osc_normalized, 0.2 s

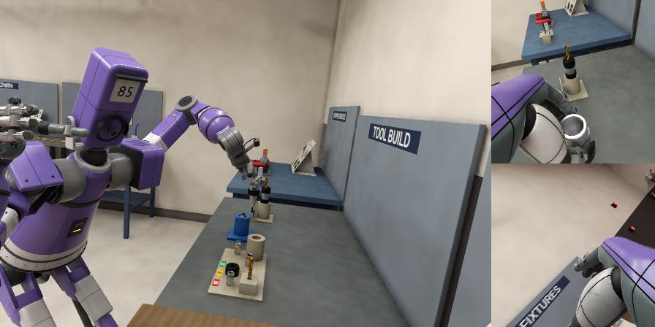R 458 -336 495, 92 39 10, 35 -89 28, 96, tips 15 -12 123, 21 106 124, 4 106 125, -13 107 122. L 440 436 260, 38 17 -91, 43 -90 1, 27, tips 14 -28 124, 24 -69 125, 6 -70 125, -10 -43 55. Base. Camera 915 -634 550, -43 89 -18, 89 45 10

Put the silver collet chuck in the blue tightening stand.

[0.000, 0.000, 0.000, 0.000, 0.000, 0.000, -1.00, 0.000, 0.000, 0.000, 0.000, 0.000, 0.000, 0.000, 0.000, 0.000, 0.000, 0.000, 0.000, -0.139, 0.159, -0.007, 0.002, -0.001, 0.594, 0.75, 0.000, 0.000, 0.000, 0.000, 0.000, 0.000, 0.000, 0.000, 0.000, 0.000, 0.000, 0.000, 0.000, 0.000, 0.000]
